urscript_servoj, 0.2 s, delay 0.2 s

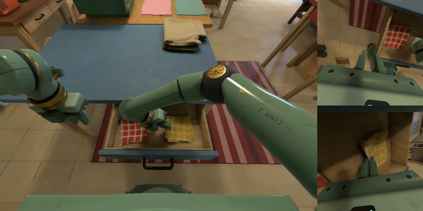R joints 92 -13 -123 73 131 -125 135, 420 -42 700, -1 -67 -74, 0 -74 67, 3. L joints 89 67 -77 139 123 -115 109, 372 258 861, 0 0 -100, 0 -100 0, 24. Torso joints 210. Base. Head 0 57. Camera 194 0 1229, 54 0 -84, 0 -100 0
servoj([1.6012, -0.2281, -2.1414, 1.2772, 2.2810, -2.1802, 2.3514]) # right
rq_move(249) # right
servoj([1.5457, 1.1780, -1.3448, 2.4275, 2.1463, -2.0018, 1.8954]) # left
rq_move(199) # left
set_torso([0.210])
set_base([0.000, 0.000, 0.0000])
set_head([-0.0016, 0.9986])

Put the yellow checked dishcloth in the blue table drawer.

servoj([1.5582, -0.2465, -2.1194, 1.2209, 2.2752, -2.2301, 2.3604]) # right
rq_move(255) # right
servoj([1.5403, 1.1781, -1.3453, 2.4257, 2.1403, -1.9981, 1.8914]) # left
set_torso([0.212])
set_base([0.000, 0.000, 0.0001])
